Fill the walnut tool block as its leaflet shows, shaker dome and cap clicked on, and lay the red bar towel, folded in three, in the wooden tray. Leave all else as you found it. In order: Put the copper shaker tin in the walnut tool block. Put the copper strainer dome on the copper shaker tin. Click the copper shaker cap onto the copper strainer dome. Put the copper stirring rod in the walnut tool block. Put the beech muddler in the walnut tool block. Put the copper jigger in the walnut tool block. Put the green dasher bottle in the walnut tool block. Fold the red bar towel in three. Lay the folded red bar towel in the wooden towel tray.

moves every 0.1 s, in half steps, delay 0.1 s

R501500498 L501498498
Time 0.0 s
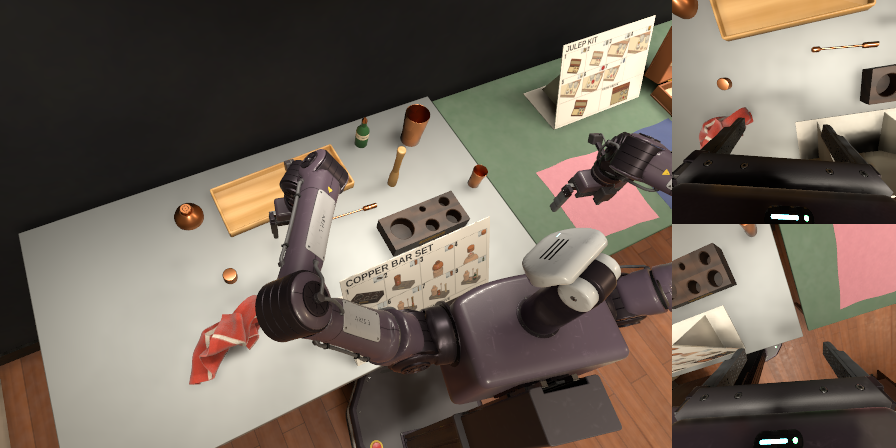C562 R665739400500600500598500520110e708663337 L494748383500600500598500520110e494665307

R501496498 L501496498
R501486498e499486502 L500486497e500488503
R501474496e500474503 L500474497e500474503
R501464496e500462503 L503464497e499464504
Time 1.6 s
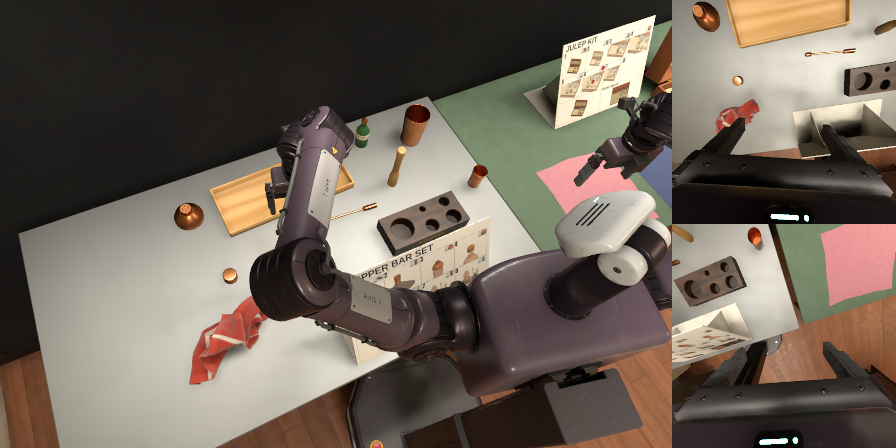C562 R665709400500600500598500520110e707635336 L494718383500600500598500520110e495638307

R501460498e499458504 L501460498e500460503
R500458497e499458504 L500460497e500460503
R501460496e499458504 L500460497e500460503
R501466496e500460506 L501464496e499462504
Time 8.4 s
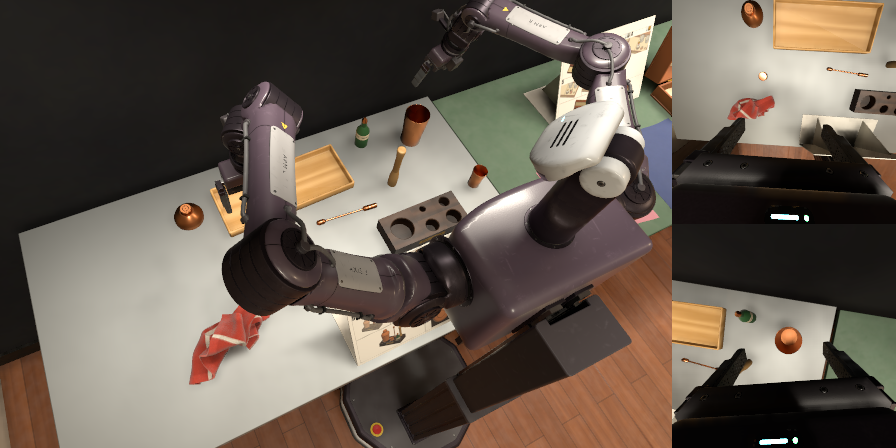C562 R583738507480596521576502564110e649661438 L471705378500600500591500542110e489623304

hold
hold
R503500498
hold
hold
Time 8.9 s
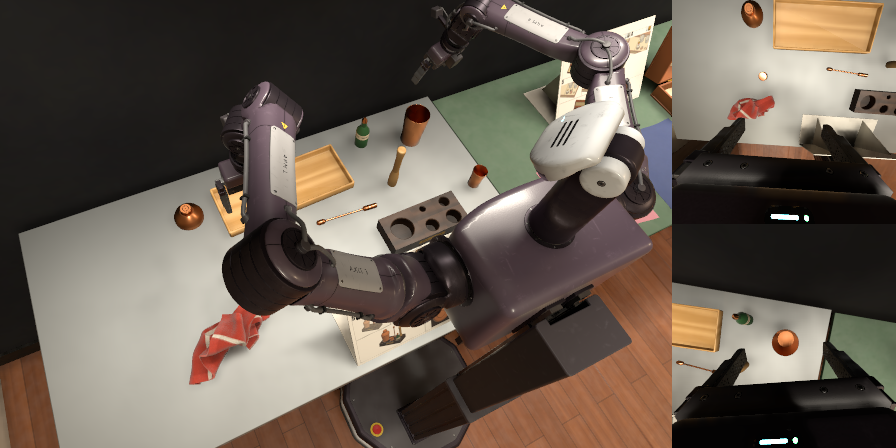C562 R583737508481596522577500564110e647660438 L471705378500600500591500542110e489623304

hold
R502498496
R504498495
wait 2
R502514496
R502534496500500500497
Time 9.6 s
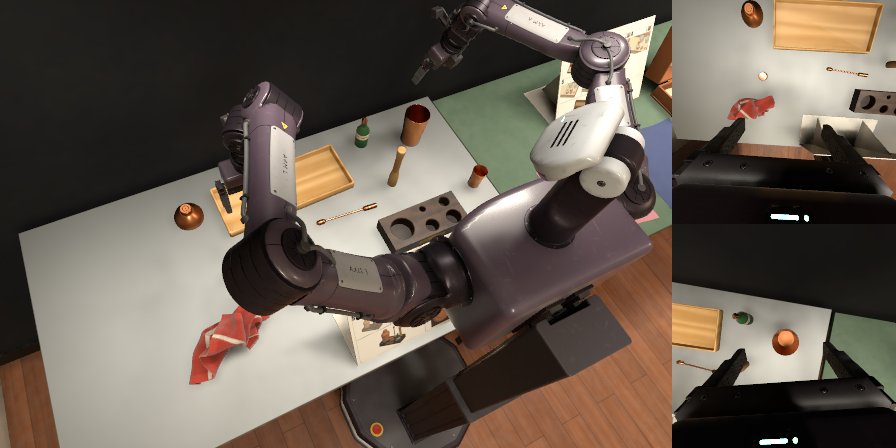C562 R583737508481596522577500564110e648660438 L471705378500600500591500542110e489623304

R503564498
R504586499501500502494
R503600498
R503600498e482548506
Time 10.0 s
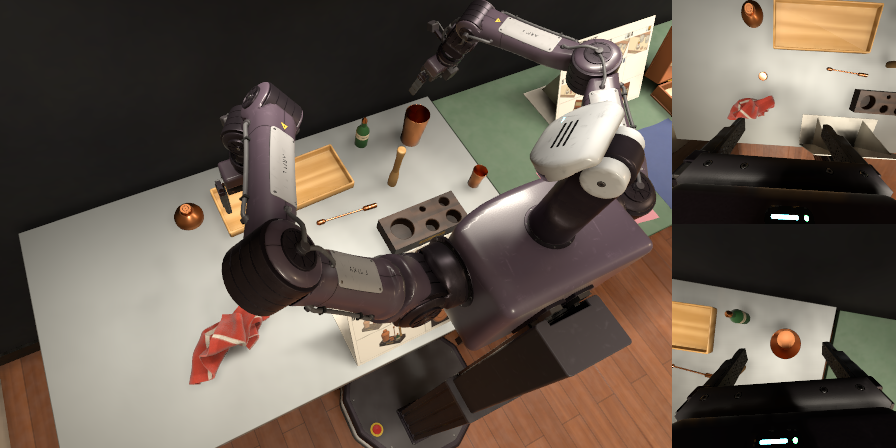C562 R583750508481596522577500564104e647667439 L471705378500600500591500542110e489623304

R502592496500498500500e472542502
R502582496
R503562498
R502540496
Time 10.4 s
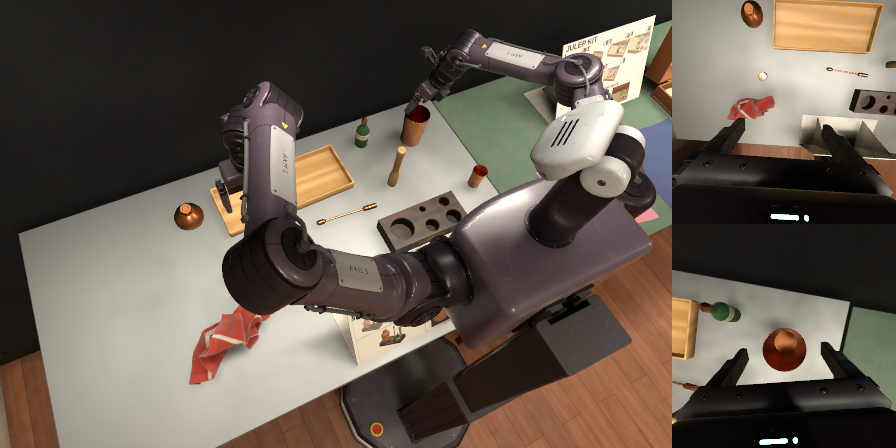C562 R583771508481596522576500565104e644676440 L472705378500600500591500542110e489623304

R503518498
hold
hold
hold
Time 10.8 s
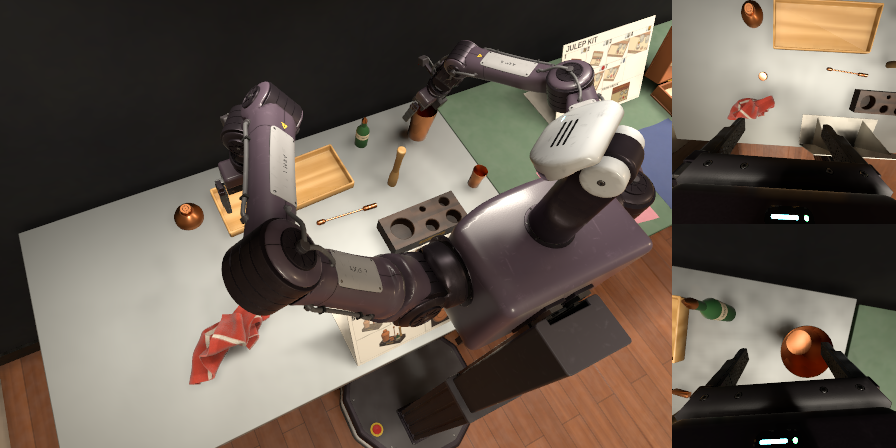C562 R583777508481596522576500565104e643680440 L471705378500600500591500542110e489623304

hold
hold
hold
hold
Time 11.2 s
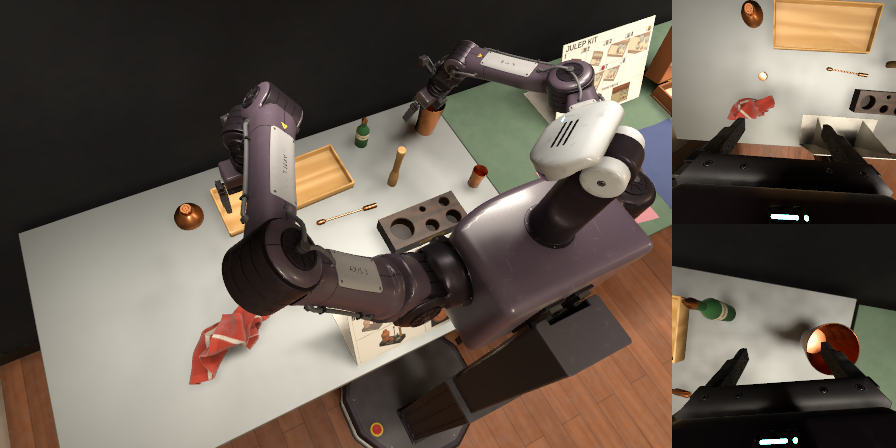C562 R583777508481596522576500565104e643680440 L471705378500600500591500542110e489623304

R515494507
R530490518
R549492534
R560498546
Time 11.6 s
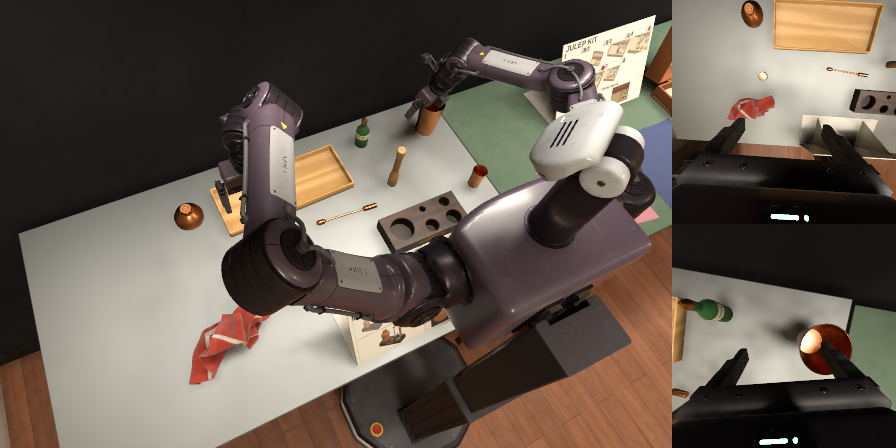C562 R586776510481596522576500565104e643680440 L471705378500600500591500542110e489623304

R552504542
R534506527
R515504511
hold
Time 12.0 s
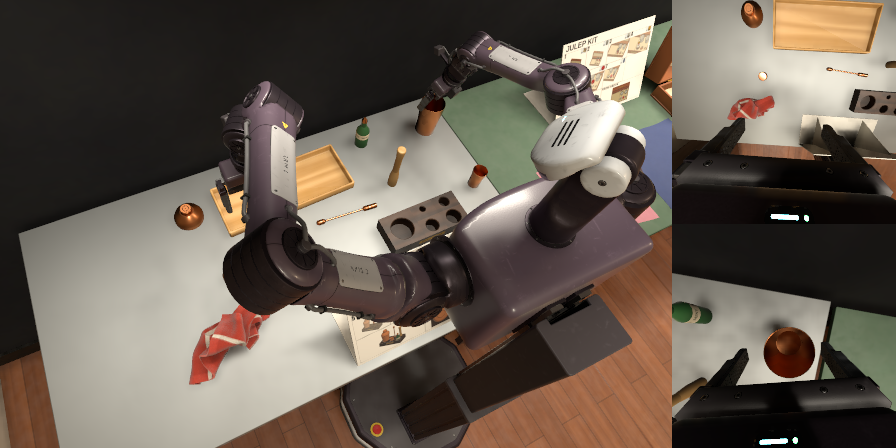C562 R596777519481596522576501565104e642682440 L472705378500600500591500542110e489623304

hold
hold
hold
hold
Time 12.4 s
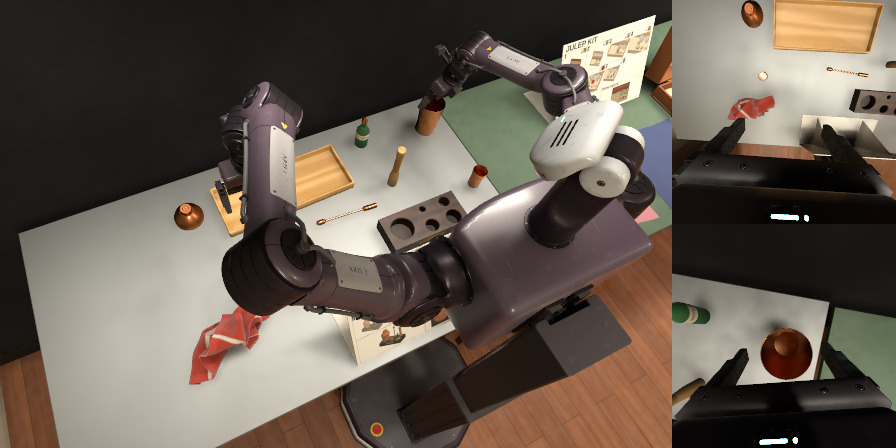C562 R596777519481596522576500565104e641683440 L471705378500600500591500542110e489623304

R503506498
R505516497
R504528495
R504534495
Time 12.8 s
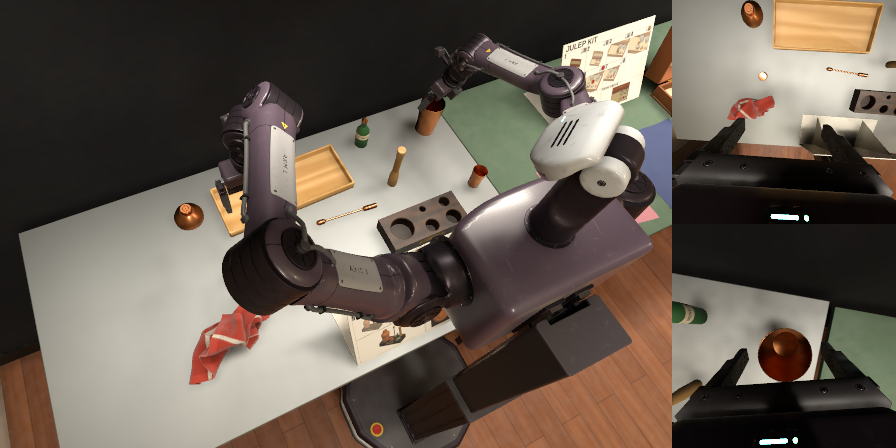C562 R597779520481596522576500565104e640684439 L471705378500600500591500542110e489623304

R505528497
R505518497
R504508495
hold
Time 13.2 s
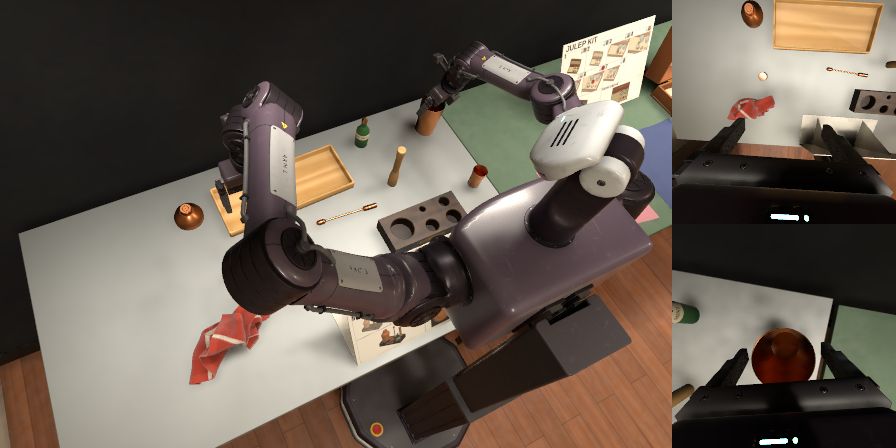C562 R597785520481596522576500565104e637689439 L471705378500600500591500542110e489623304

R504498495
R504498495500500500468
hold
hold
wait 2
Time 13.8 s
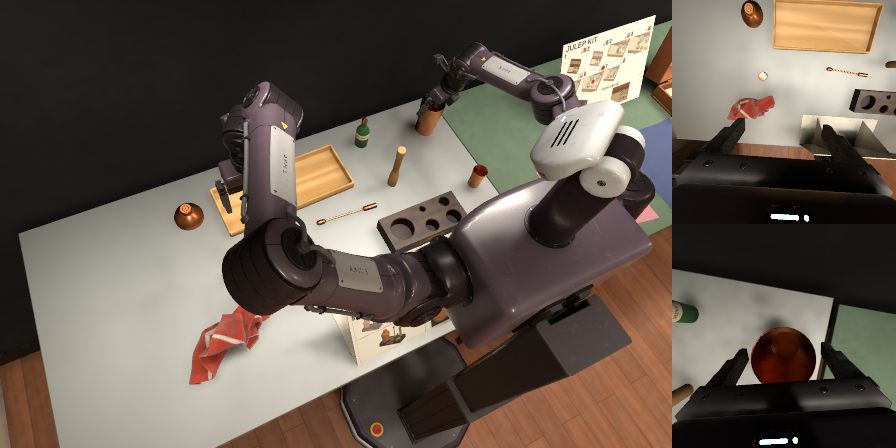C562 R597786520481596522576500565104e637689439 L471705378500600500591500542110e489623304

hold
hold
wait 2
R502498496502500499490
hold
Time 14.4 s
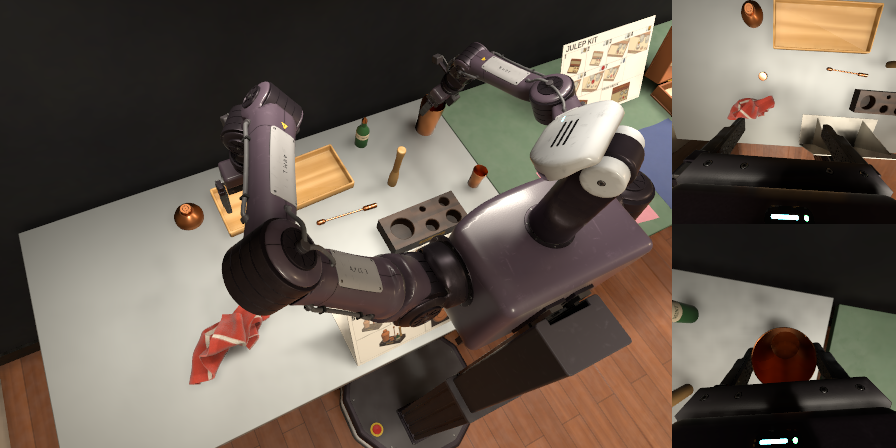C562 R597786520481596522576500565079e637689439 L471705378500600500591500542110e489623304

hold
hold
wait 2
R504480495
R503462490
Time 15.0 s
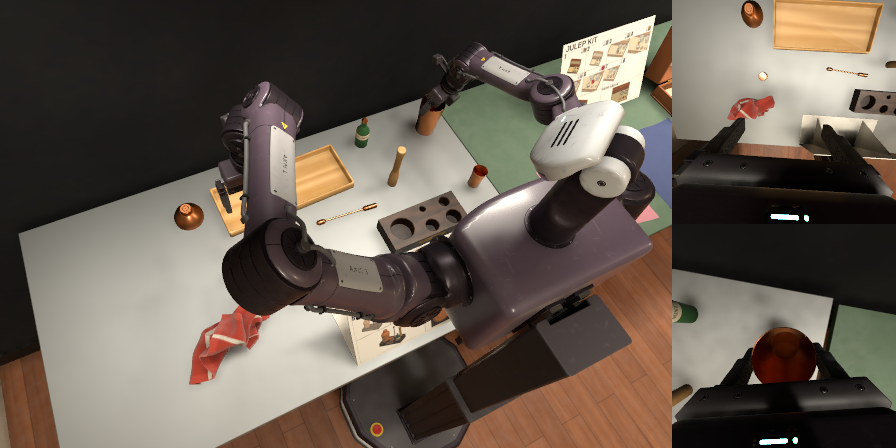C562 R597785520481596522576500565079e637689439 L471705378500600500591500542110e489623304

R499448474500498503500e540456508
R494442453500494503500
R490444426500490500500
R483450407500488500500
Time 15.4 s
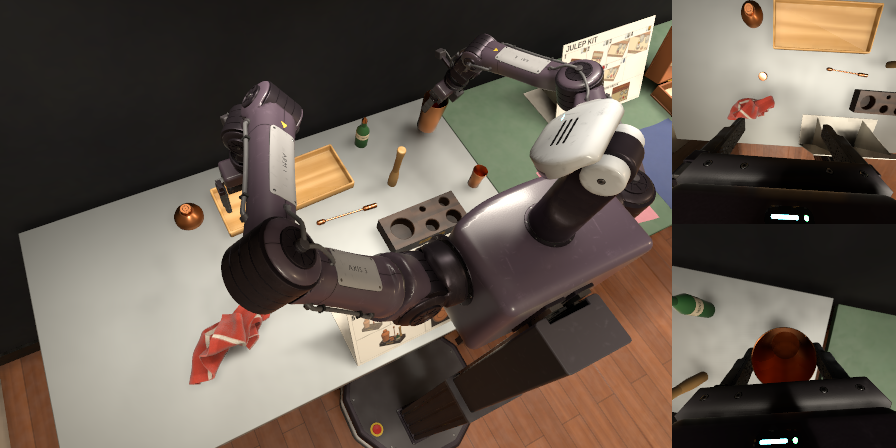C562 R596774513480595522574500567079e648679440 L472705378500600500591500542110e489622304

R478458396500486500500
R476464394498484501500e544472489
R475470392498484501500
R477476391498484501500
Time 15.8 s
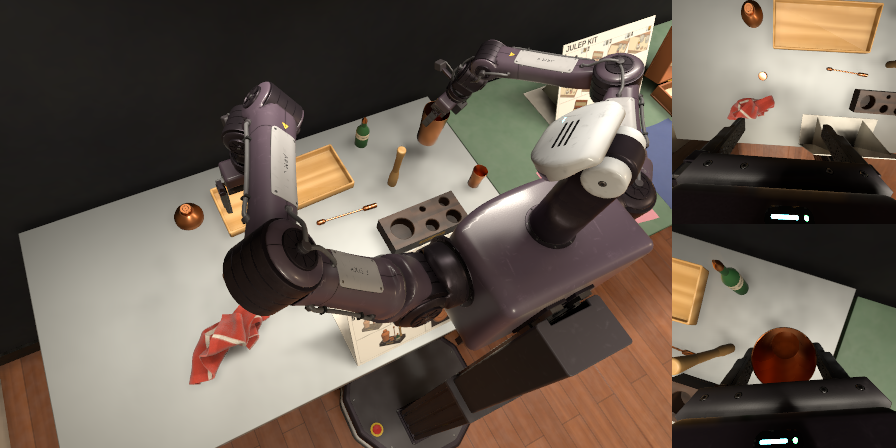C562 R591766491478595520566500575079e663672437 L472705378500600500591500542110e489623304

R477480391500484500500
R477484391500484500500
R474484391498486501500e503488498
R473486389498486501500
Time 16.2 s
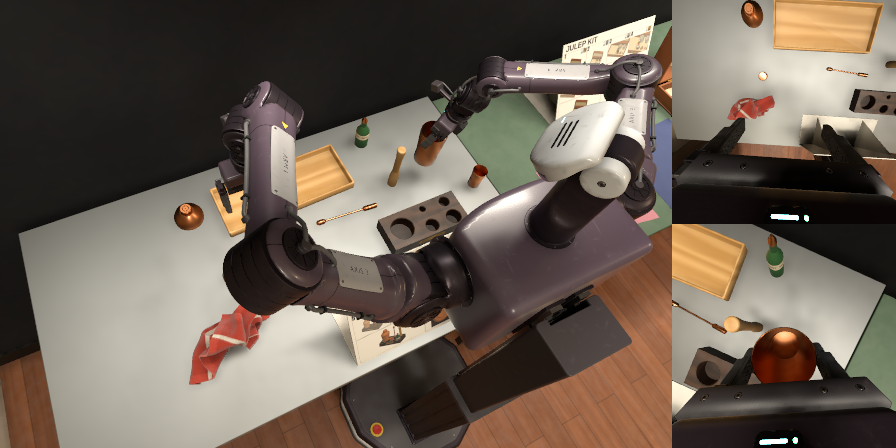C562 R586762467475595518557500582079e670670435 L472705378500600500591500542110e489623305

R470488392500484500500
R466490394500484500500
R466494394498484501500
R465496395498486501500e458496513
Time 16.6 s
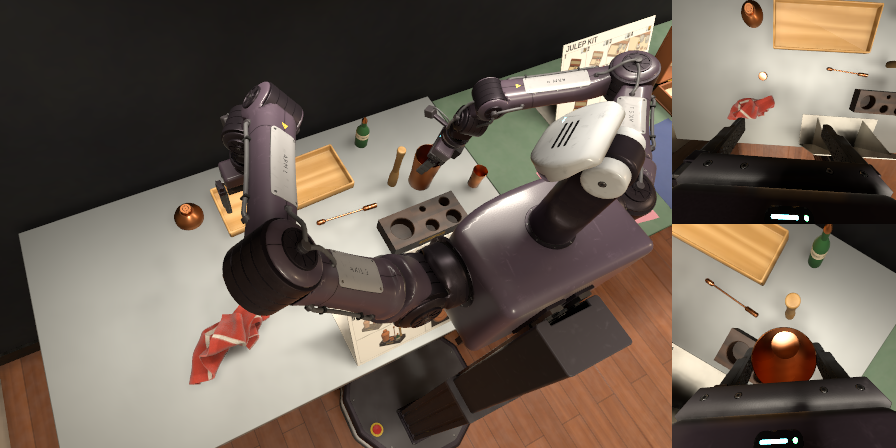C562 R579760444473595515547500588079e668668435 L471705378500600500591500542110e489623305

R465502395500486500500e440498516
R466512397500486500500e430506515
R470524409498486501500
R475534427498488501500
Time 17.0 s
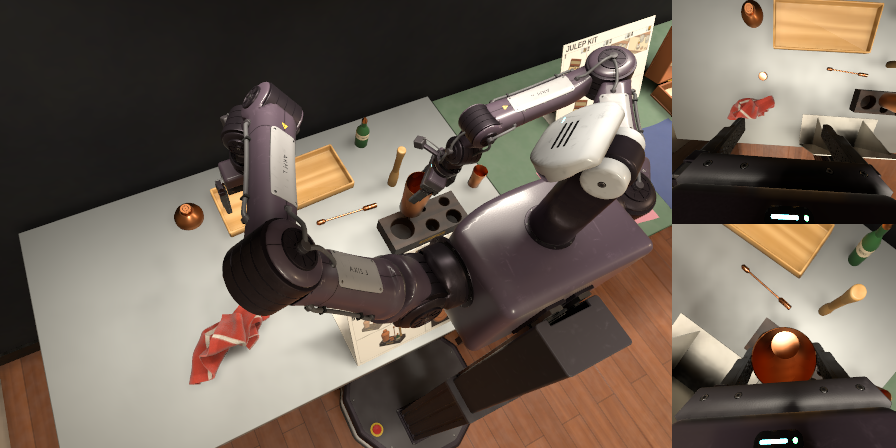C562 R571762421472595512538500593079e656668439 L471705378500600500591500542110e489623305

R487538458500494500500
R497534482
R502518496
hold
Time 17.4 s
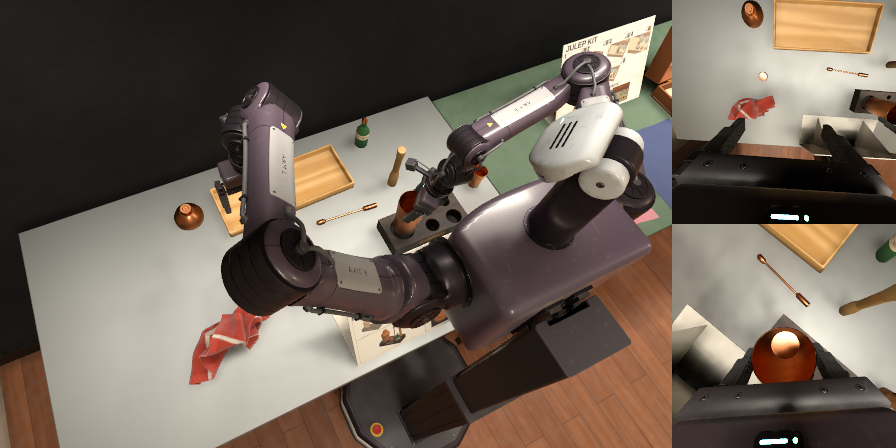C562 R567770413471595510534500594079e647674440 L471705378500600500591500542110e489623305

hold
hold
hold
R502498499
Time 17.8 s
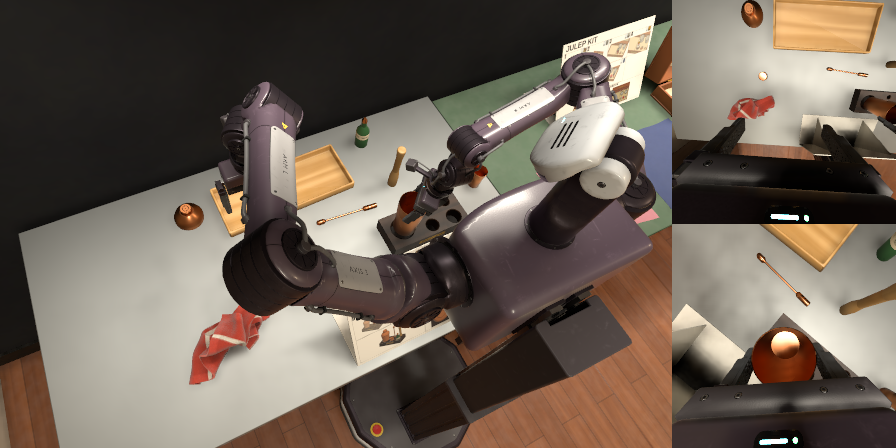C562 R568770413471595510534500594079e647674440 L471705378500600500591500542110e489623305

hold
R503498500
R503498500
hold
hold
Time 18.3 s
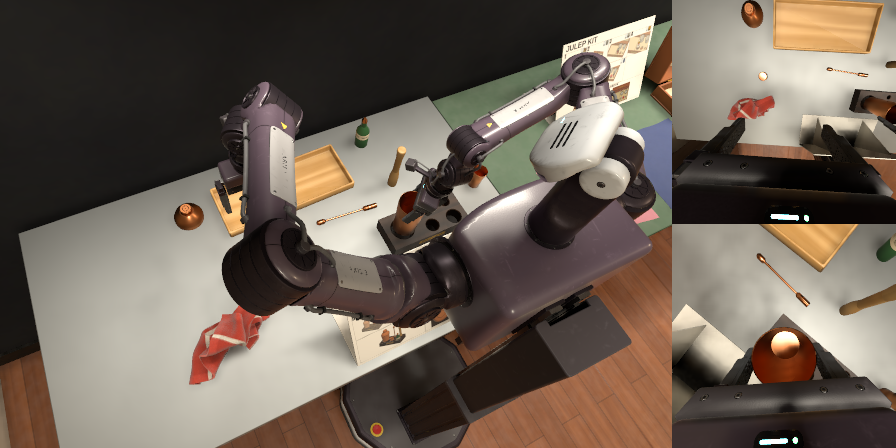C562 R567770414471595510534500594079e647674440 L471705378500600500591500542110e489623305

R502506499
R500514500
R503518500
R503518500
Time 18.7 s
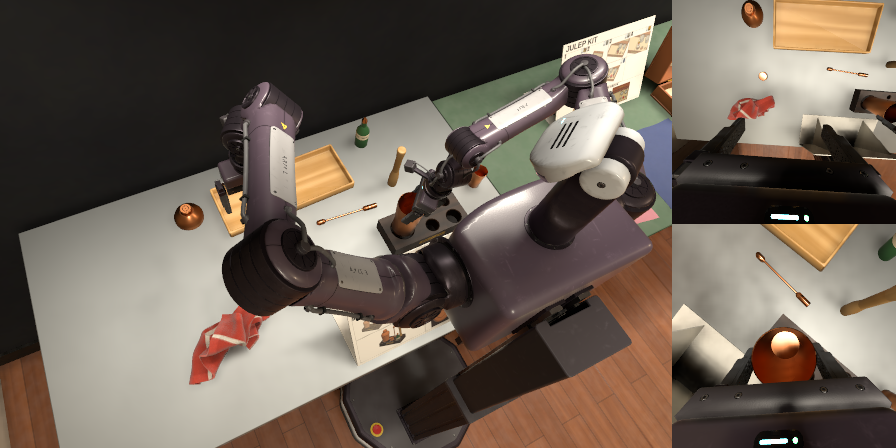C562 R567772414471595511534500594079e647676440 L471705378500600500591500542110e489623305

R503520498
R503524498e494512499
R502526499e493510500
R502528499
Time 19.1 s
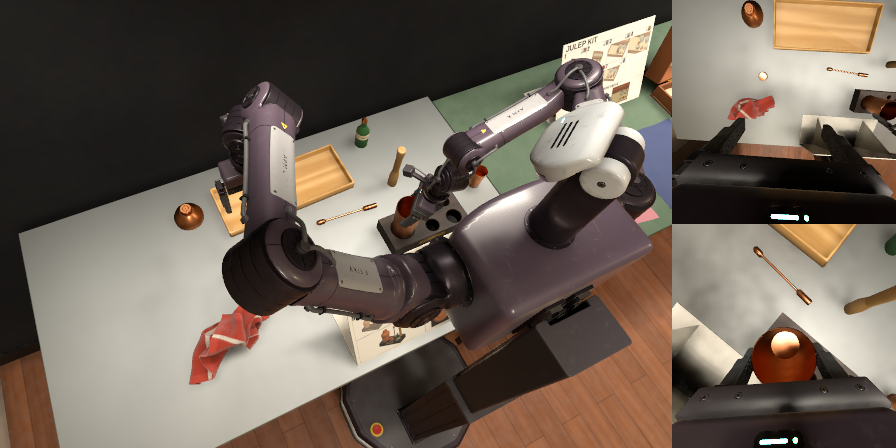C562 R567777414471595510534500594079e646678440 L471705378500600500591500542110e489623305

R502526499
R504520499
R504510499
hold
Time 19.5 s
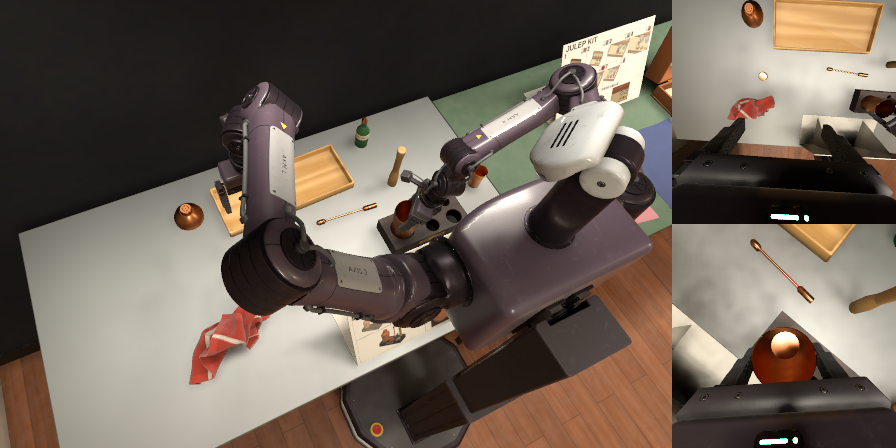C562 R567783414471595510534500594079e645682440 L471705378500600500591500542110e489622305

hold
hold
R502498499500500500519
hold
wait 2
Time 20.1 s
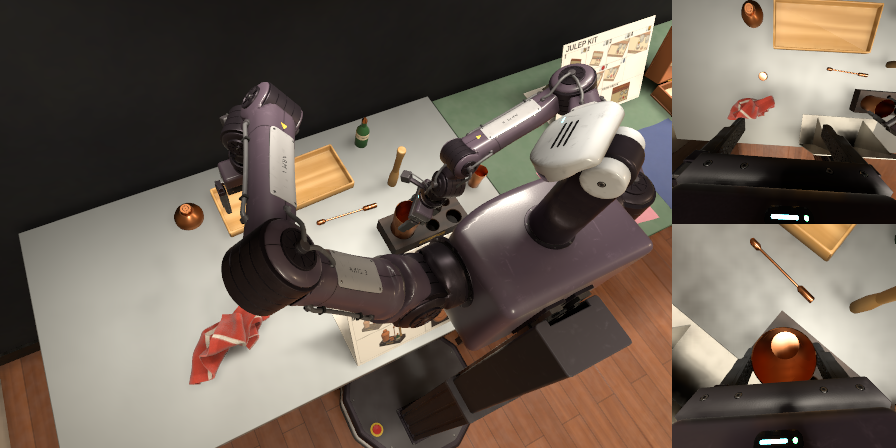C562 R567783414471595510534500594084e645682440 L471705378500600500591500542110e489622305

hold
hold
R503490498
R503476498
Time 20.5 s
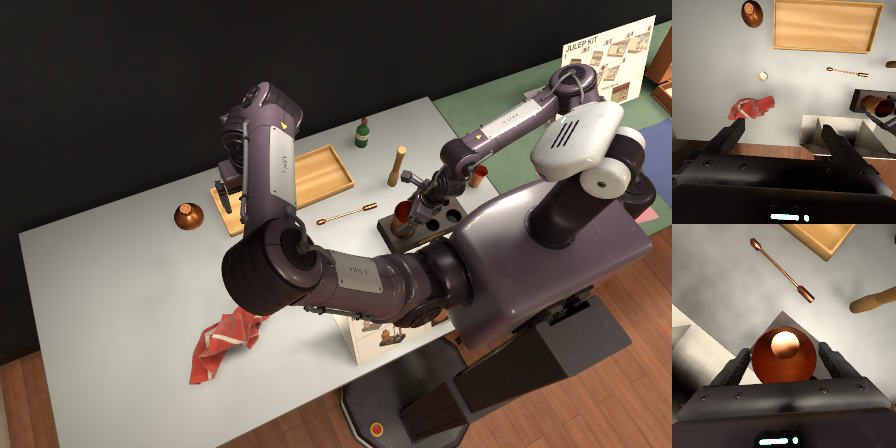C562 R567783414471595510534500594098e645682440 L471705378500600500591500542110e489622305

R506460501
R510446507503500500500e514464502
R519442523506500498500e520458501
R534446545507500495500e535456497
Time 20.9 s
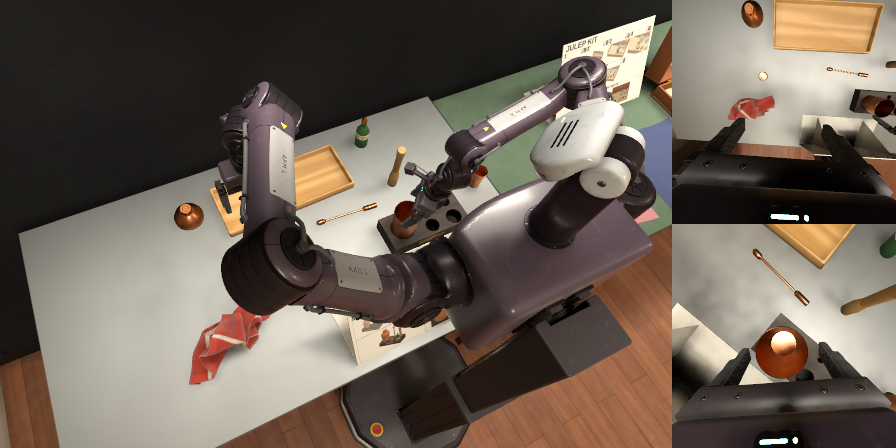C562 R568773415471595512534499594098e647677440 L471705378500600500591500542110e489622305

R547458567510502493500
R557470580511502492500
R562482584511502492500
R564490587513502494500
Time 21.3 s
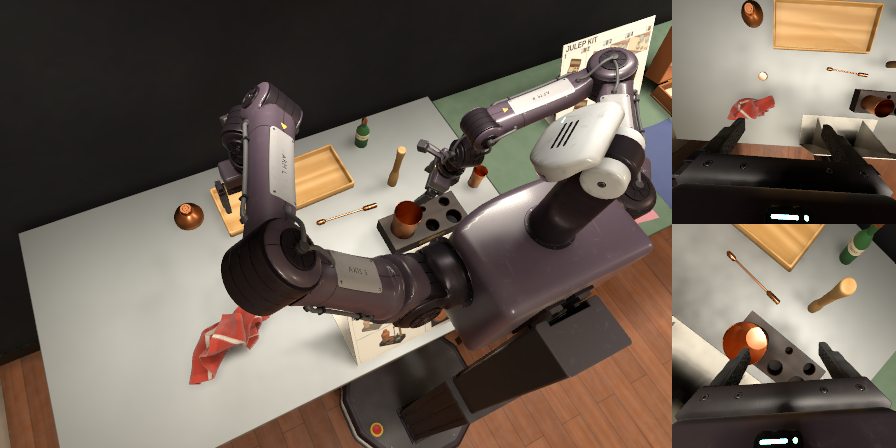C562 R578765431476595519535490593098e658669438 L471705378500600500591500542110e489622305

R563492585513502494500e553486482
R561494582511502492500
R550496567510502493500
R535498546507502495500
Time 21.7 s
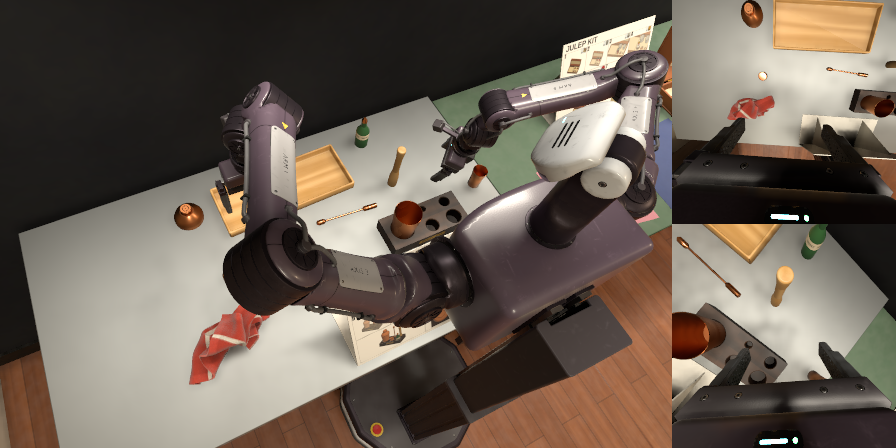C562 R592764449482594527535480592098e671667434 L472705378500600500591500542110e489623305

R520498525505502497500
R509498509
hold
hold
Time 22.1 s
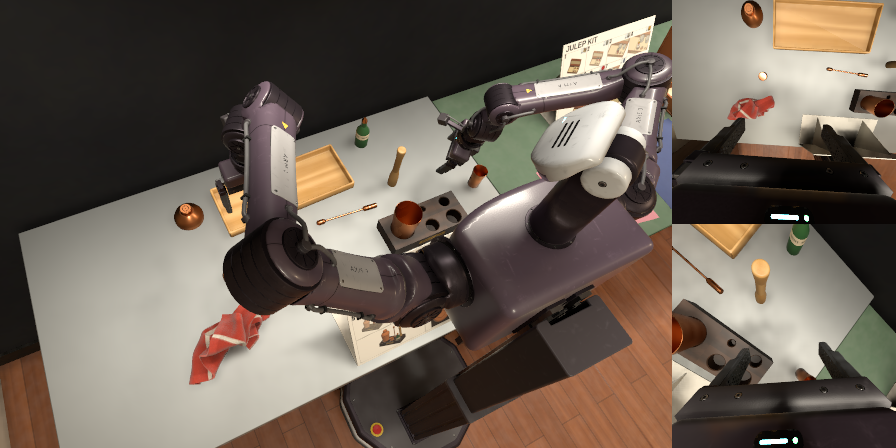C562 R595763454484594530536477591098e674667433 L472705378500600500591500542110e489623305

hold
hold
hold
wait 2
L496498498503498500500
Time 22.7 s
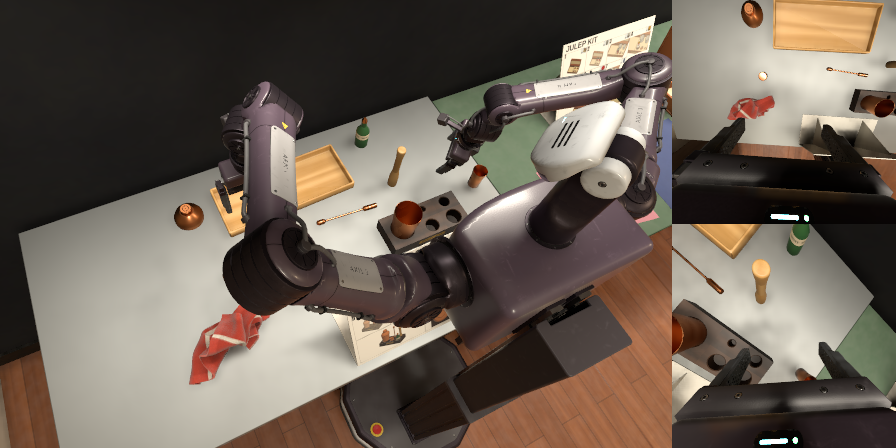C562 R595763454484594530536477591098e674667433 L472705378500600500591500542110e489623305

L486498498504496499500
L475498496509492499500
L464498494513490498500e492514481
L455500492516488498500e493516476
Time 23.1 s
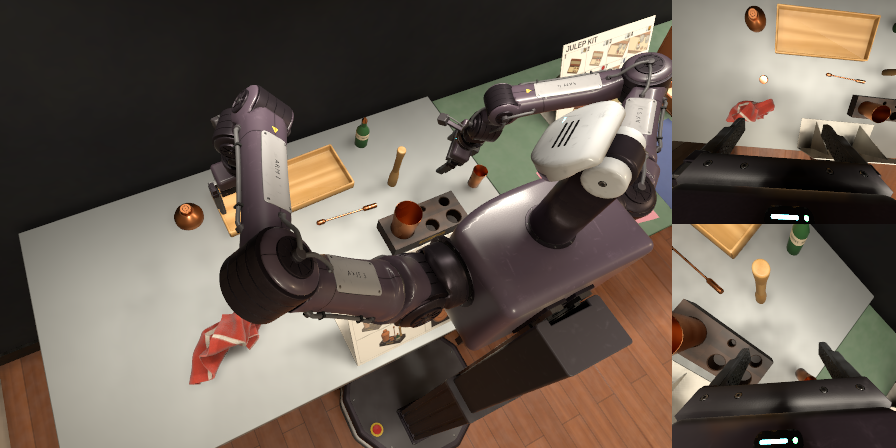C562 R595764454484594530536477591098e674667433 L467705378501600505589497546110e488624303

L446502489518484497500e488524472
L438506488520482498500e484534467
L431514485520480498500e483540466
L427522483522478497500e480546465
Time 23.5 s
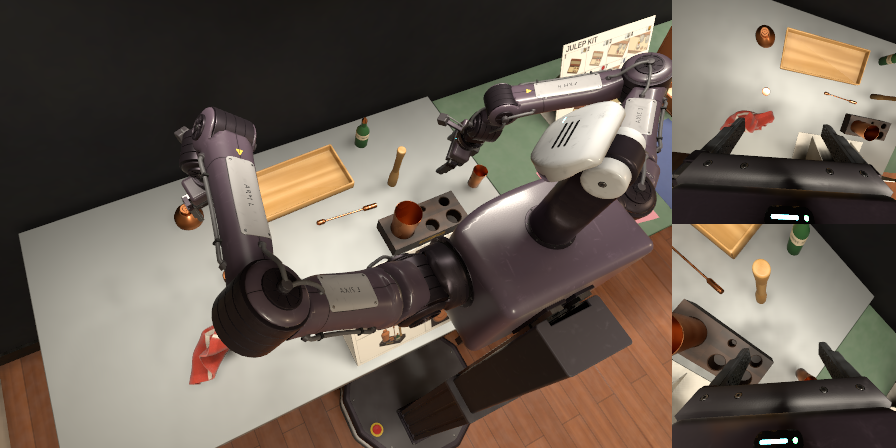C562 R595764454484594530535477591098e674667433 L454706376502598519583488555110e486630295

L424532483524478495500e477554465
L426544482524478495500
L427556483522478497500
R503500498 L432568487519478496500e476574480
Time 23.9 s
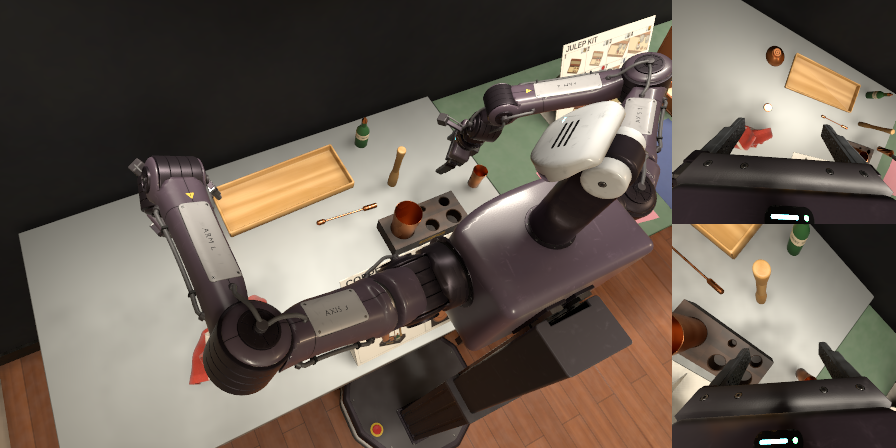C562 R595763454484594530535477591098e674667433 L437715373501593537572474565110e482642286

L442582494518478494500e475580488
L451592503517480496500e473588500
L459600514513484498500e474584508
L471606525509488499500e473582521
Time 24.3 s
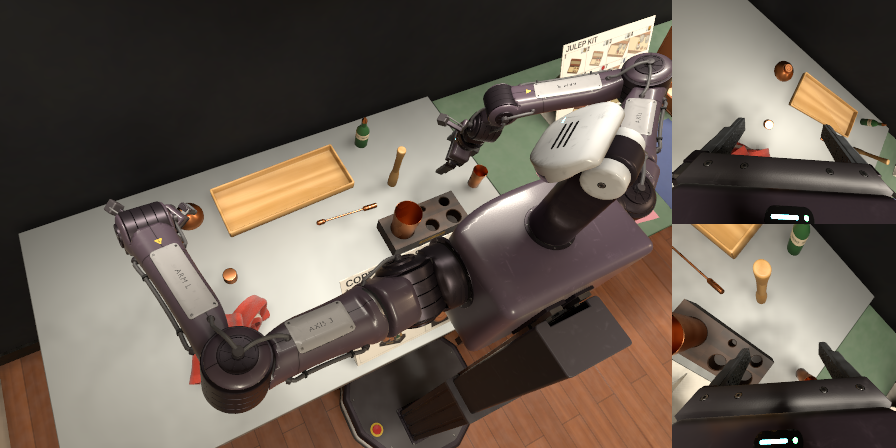C562 R595763454484594530535477591098e674667433 L423734373498587548560462571110e477659283

L481606535504490499500e474578536
L490602549504494502500
L497598554501496504500e480566551
L500586562499500508500e481554560
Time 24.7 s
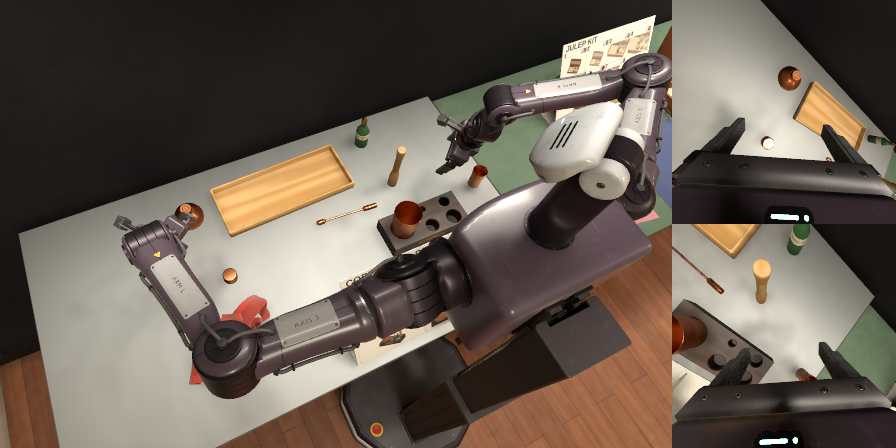C562 R595764454484594530536477591098e674667433 L419758382496586551555459573110e471675290

L501572568496504512500e482544572
L499562572496506515500e484536578
L498550570496506518500e490526573
L493532569493506522500e495516572
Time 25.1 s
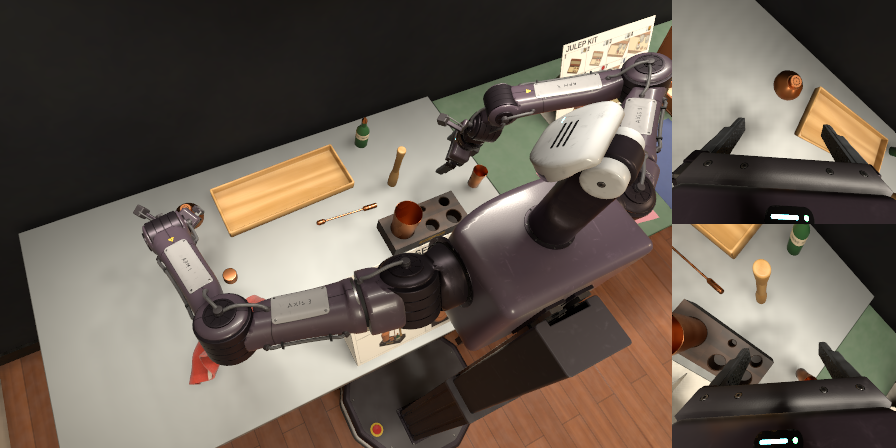C562 R595764454484594530536477591098e674667433 L418774397490586550561466572110e468685304

L490516566493508522500e496508574
L485502562495508523500e498500570
L482492557496508525500e501496563
L480484551496508525500e503490559
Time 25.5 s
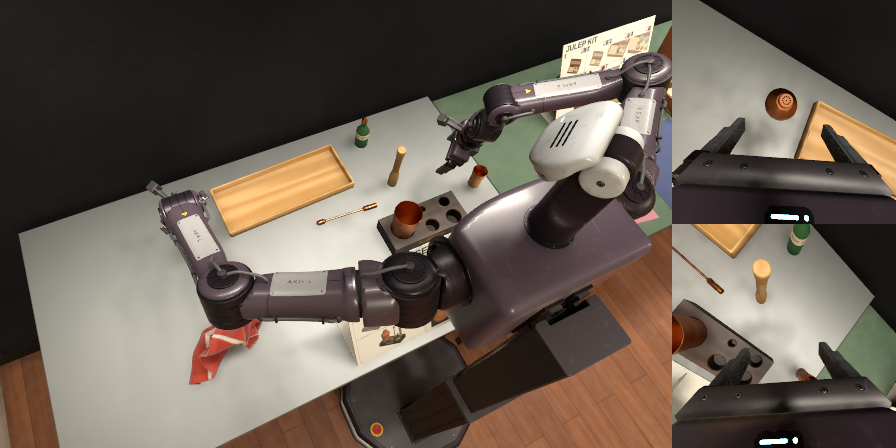C562 R595764454484594530535477591098e674667433 L415777412478586547570480569110e467687319

L478478545496506522500e505490553
L480474541498504521500e505490548
L484474533498504518500e504490541
L486474525499504516500e505492531
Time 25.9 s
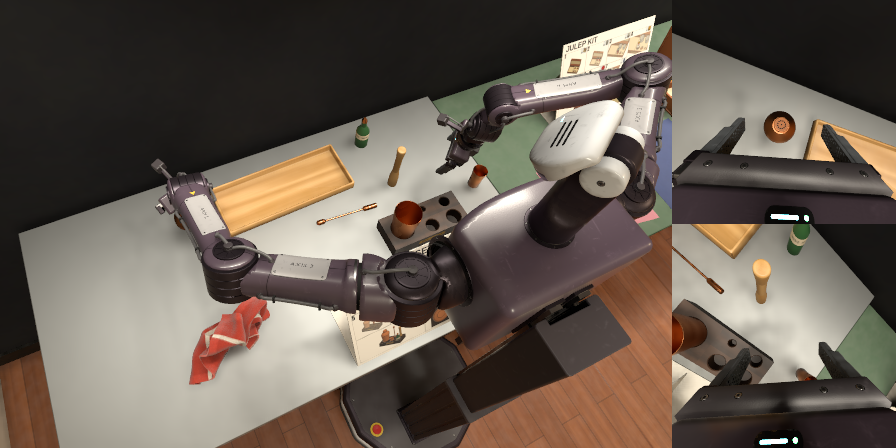C562 R595764454484594530536477591098e674667433 L409773422466582546575494566110e467684329

L490480517500504510500e504496527
L494488509499502506500
L501494502500500503500
hold
